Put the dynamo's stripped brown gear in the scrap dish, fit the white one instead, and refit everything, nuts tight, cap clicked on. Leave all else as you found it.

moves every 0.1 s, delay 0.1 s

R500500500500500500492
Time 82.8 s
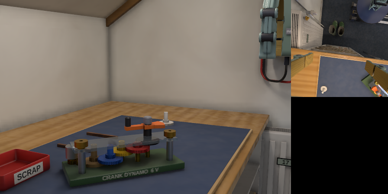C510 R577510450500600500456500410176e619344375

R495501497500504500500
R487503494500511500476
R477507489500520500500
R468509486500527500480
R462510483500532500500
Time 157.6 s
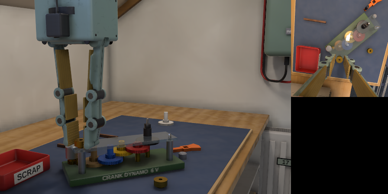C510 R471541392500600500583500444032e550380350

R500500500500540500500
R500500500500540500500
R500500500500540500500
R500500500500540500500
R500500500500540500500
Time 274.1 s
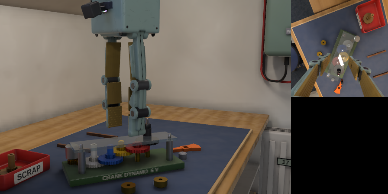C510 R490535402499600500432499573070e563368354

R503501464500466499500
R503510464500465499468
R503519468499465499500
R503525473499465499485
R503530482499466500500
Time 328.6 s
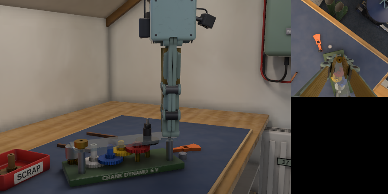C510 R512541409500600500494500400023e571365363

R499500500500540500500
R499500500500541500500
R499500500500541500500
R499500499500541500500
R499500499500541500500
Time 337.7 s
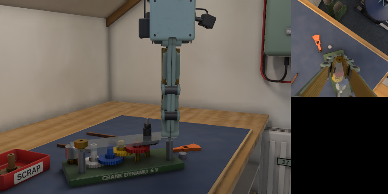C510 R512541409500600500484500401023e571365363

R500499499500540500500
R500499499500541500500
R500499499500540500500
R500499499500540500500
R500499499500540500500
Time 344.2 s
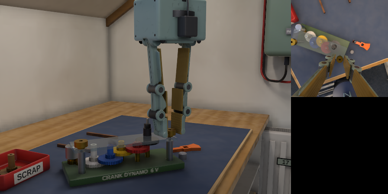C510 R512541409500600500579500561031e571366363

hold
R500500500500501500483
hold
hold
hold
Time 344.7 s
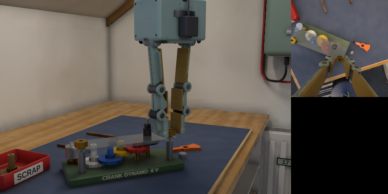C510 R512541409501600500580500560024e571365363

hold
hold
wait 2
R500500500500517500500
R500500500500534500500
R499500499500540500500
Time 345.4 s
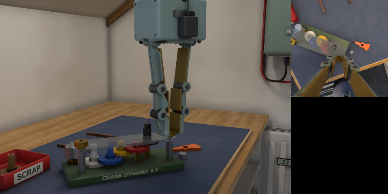C510 R512541409500600500589500546023e571366363

R499500499500540500500
R500500500500540500500
R500500500500540500500
R500500500500540500500
R499500499500540500500
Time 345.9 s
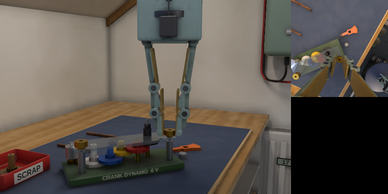C510 R512541409500600500598500479023e571366363

R499500499500540500500
R500500499500540500500
R500500500500540500500
R500500500500541500500
R500500499500541500500
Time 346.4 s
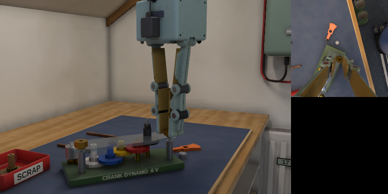C510 R512541409501600500550500413023e571366363

R500500499500540501500
R500500499500540500500
R500499500500540500500
R500499499500540500500
R500499499500540500500
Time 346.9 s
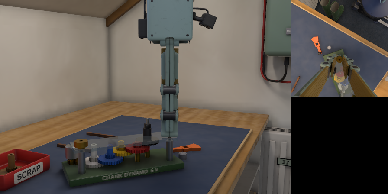C510 R512541409500600500476500403023e571365363

R499499499500540500500
R500499500499540500500
R500499499500540500500
R500499499500540500500
R499499499500540500500
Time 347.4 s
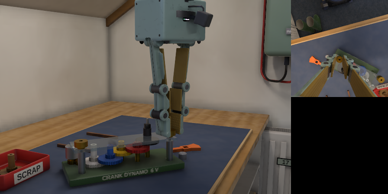C510 R512541409500600500416500446023e571365363

R500499499500540500500
R500499499500540500500
R500499500499541500500
R500499499499540500500
R500499499500540500500
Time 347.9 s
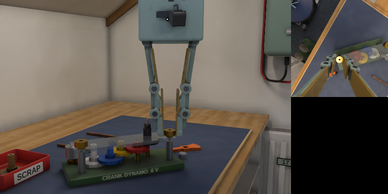C510 R512541409500600500402500519023e571366363

R499499499501540500500
R499499499500540500500
R499499499499540501500
R500499500500540501500
R500499500500540500500
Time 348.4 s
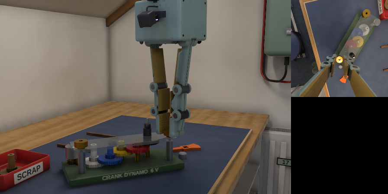C510 R512541409500600500442500582023e571365363

R499499499500540500500
R499499499500540500500
R499499499500540501500
R500499500500540501500
R500499500500535500510
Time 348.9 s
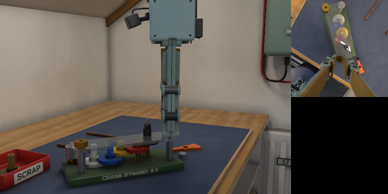C510 R512541409500600500514500599023e571365363

R499499499500520500508
R499499499
R500499500500500500500
R500501501500494500500
R500500500500479500500
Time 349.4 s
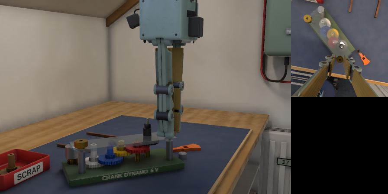C510 R512541409500600500538500592031e571365363

R501500500500466500500
R500500500500460500500
R500500500500459500500
R500500500500460500500
R500500500500460500500
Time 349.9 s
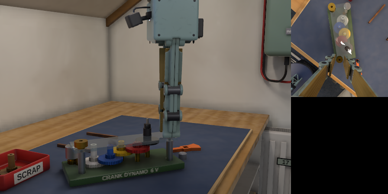C510 R512541409500600500474500597031e571365363

R500500500500460500500
R500500500500460500500
R500500500500460500500
R500500500500460500500
R500500500500460500500
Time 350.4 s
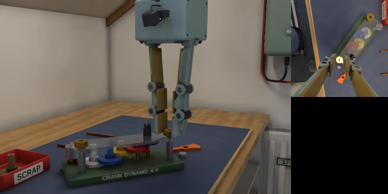C510 R512541409500600500414500552031e571365363

R500500500500460500500
R500500500500460500500
R500500500500460500500
R500500500500460500500
R500500500500460500500
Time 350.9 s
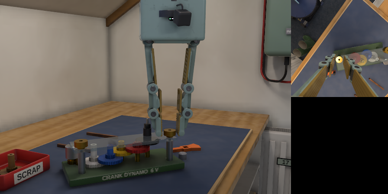C510 R512541409500600500402500479031e571365363

R500500500500460500500
R500500500500460500500
R500500500500459500500
R500500500500459500500
R500500500500460500500
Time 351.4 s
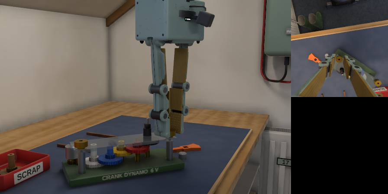C510 R512541409500600500445500417031e571365363

R500500500500460500500
R500500500500460500500
R500500500500460500500
R500500500500460500500
R500500500500460500500
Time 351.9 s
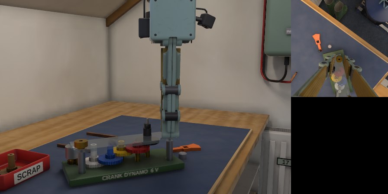C510 R512541409500600499517499402031e571365363

R500500500500460500500
R500500500500460500500
R500500500500460500500
R500500500500460500500
R500500500500460501500
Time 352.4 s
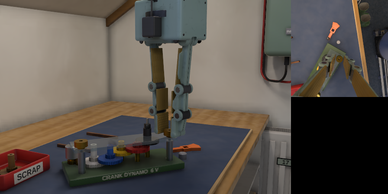C510 R512541409500600500576499435031e571366363

R500500500500460501500
R500500500500460500500
R500500500500460500500
R500500500500460500500
R500500501500460500500
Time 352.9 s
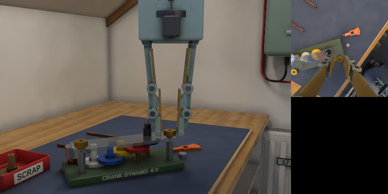C510 R512541409500600500599500512031e571365363

R500500500500460500500
R500500500500468500500
R500500500500483500500
hold
hold
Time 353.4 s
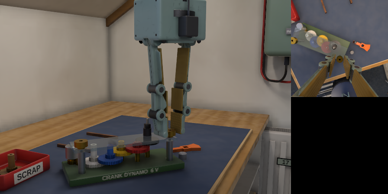C510 R512541409500600500579500561031e571366363

R500499500500501500483
hold
R500500500
hold
hold
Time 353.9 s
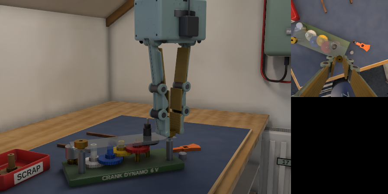C510 R512541409500600500580500561023e571365363

hold
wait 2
R499500500500517500500
R499500500500534500500
R499500500500540500500
R499500500500540500500
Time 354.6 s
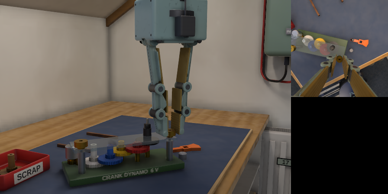C510 R512541409500600500595500533023e571365363

R499500500500541500500
R499500500500541500500
R500500500500541500500
R500500500500541500500
R499500499500541500500
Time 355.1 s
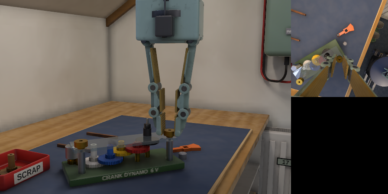C510 R512541409500600500591500458023e571365363

R499500499500541500500
R500500500500540500500
R500500500500540500500
R500500500500540500500
R499500499500540500500
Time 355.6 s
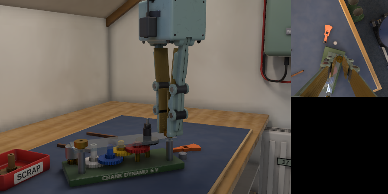C510 R512541409500600500537500407023e571365363

R500500499500540500500
R500500500500540500500
R500500500500540500500
R500500499500541500500
R500500499500541500500
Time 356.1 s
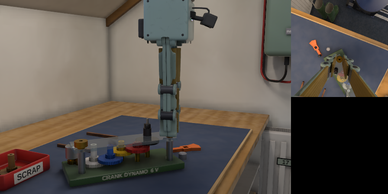C510 R512541409500600500470500405023e571365363

R500500499500540500500
R500500499500540500500
R500500499500540500500
R500500499500540500500
R500500499500540500500
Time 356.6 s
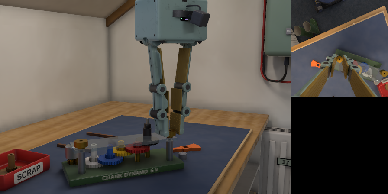C510 R512541409500600500409500459023e571365363

R500500499500540500500
R499500499499540500500
R499500499499540500500
R500500500500540500500
R500500499500541500500
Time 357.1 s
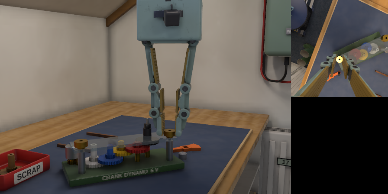C510 R512541409500600500406500533023e571365363

R499500499500541500500
R499500499499540500500
R499500499500540500500
R500500500500540501500
R500499500500540501500
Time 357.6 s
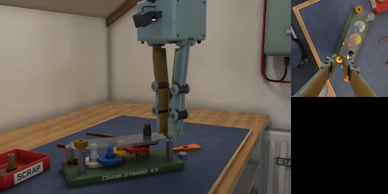C510 R512541409501600500455500589023e571365363

R500499500500540501500
R499499499500540500500
R499499499500540500500
R499499499500535500510
R499499500500520500508
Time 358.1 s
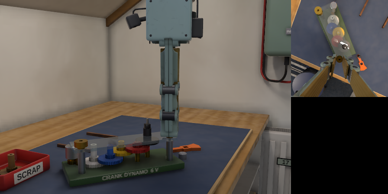C510 R512541409500600500528500596023e571365363

hold
R500500500
R501501500500494500500
R500500500500480500500
R500500500500466500500
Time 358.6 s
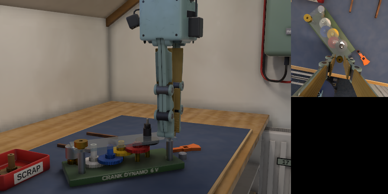C510 R512541409500600500532500595031e571365363

R500500500500460500500
R500500500500459500500
R500500500500460500500
R500500500500460500500
R500500500499459500500
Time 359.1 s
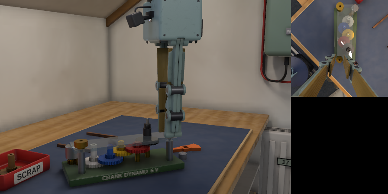C510 R512541409500600500460500592031e571365363

R500500500499459500500
R500500500500460500500
R500500500500460500500
R500500500500460500500
R500500500500460500500
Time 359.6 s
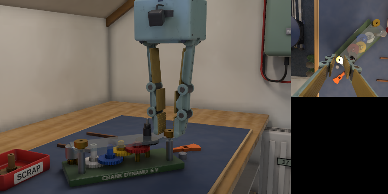C510 R512541409500600500408500538031e571365363

R500500500500460500500
R500500500500460500500
R500500500500460500500
R500500500500460500500
R500500500500460500500
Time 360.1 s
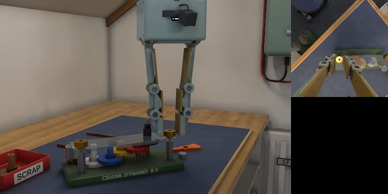C510 R512541409500600500407500464031e571365363

R500500500500460500500
R500500500500460500500
R500500500500460500500
R500500500500460500500
R500500500500460500500
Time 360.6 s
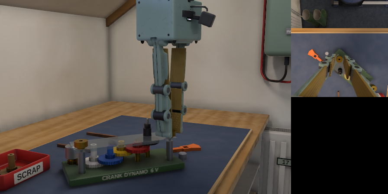C510 R512541409500600500458500409031e571365363

R500500500500460500500
R500500500500460500500
R500500500500460500500
R500500500500460500500
R500500500500460500500
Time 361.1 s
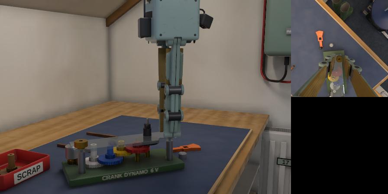C510 R512541409500600500532500405031e571365363

R500500500500460500500
R500500500500460500500
R500500500500460500500
R500500500499460500500
R500500500499460500500
